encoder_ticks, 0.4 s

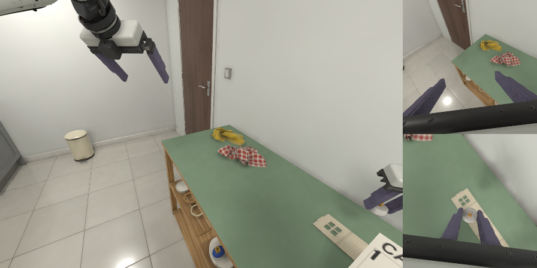R joints 80 80 -75 100 -102 79 36, 498 -482 989, 33 -9 -94, -26 -97 0, 36. L joints 129 32 -104 68 -83 69 29, 680 202 1304, 70 -11 -71, -16 -99 0, 128. Torso joints 387. Base. Head 3 28. Camera 161 3 1385, 88 4 -47, 4 -100 0
2955,2953,1200,3184,883,2948,2454,36,3517,2408,865,2823,1109,2832,2373,128,387,0,0,2048,2077,2365

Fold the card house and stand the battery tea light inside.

2955,2950,1200,3185,880,2950,2458,28,3518,2413,866,2828,1109,2832,2372,128,387,0,0,2173,2077,2365
